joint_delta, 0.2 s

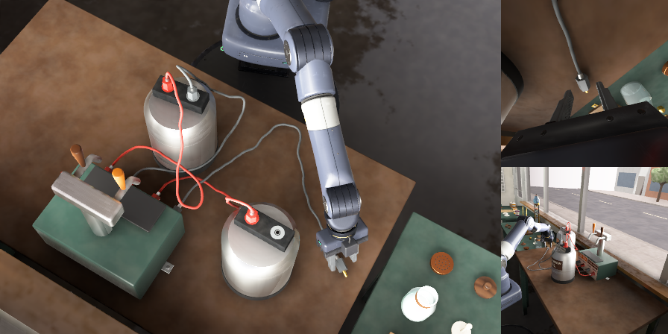R joints -22 71 34 4 55 -12, 731 283 42, 29 18 -94, -54 84 -1, 46. Torso joints 425. Camera 1224 89 1590, -41 -3 -91, -15 99 3

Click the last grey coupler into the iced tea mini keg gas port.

R501517505505475498500
